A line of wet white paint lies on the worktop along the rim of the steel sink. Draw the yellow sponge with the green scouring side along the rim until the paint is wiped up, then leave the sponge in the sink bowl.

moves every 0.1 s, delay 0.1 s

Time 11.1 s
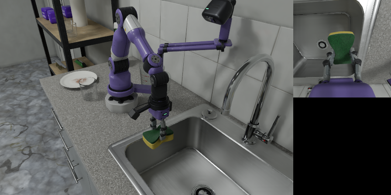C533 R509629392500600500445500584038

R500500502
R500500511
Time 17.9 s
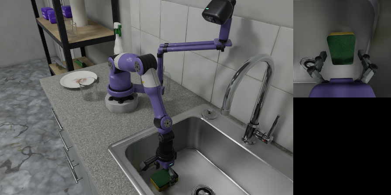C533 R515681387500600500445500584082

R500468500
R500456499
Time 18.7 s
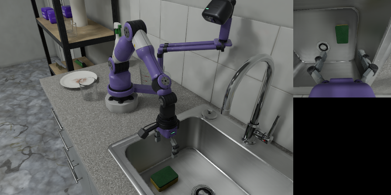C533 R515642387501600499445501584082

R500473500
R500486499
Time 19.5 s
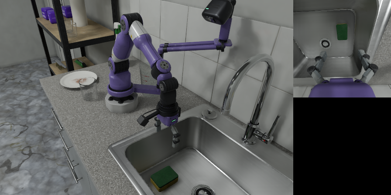C533 R515631387500600500445500584082

hold
hold
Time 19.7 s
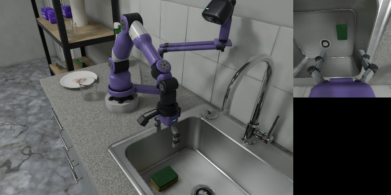C533 R515631387500600500445500584082

hold
hold
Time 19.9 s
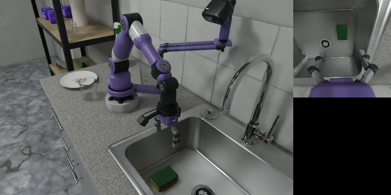C533 R515631387500600500445500584082

hold
hold
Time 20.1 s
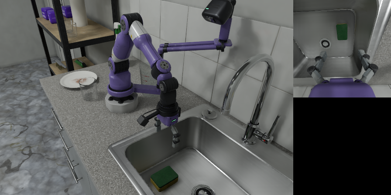C533 R515631387500600500445500584082

hold
hold
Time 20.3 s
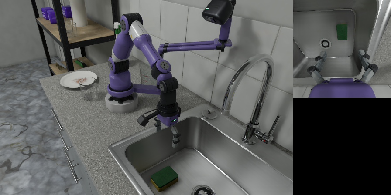C533 R515631387500600500445500584082

hold
hold
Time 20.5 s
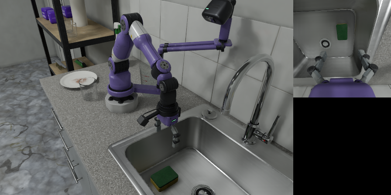C533 R515631387500600500445500584082

done
